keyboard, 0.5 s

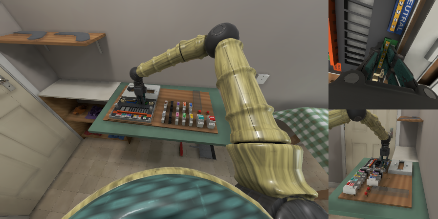R -174 574 643, 0 100 -1, 14 1 99, 14. Base. Head -12 46. Camera 627, 0 72 69, 100 0 0

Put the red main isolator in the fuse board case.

> z15
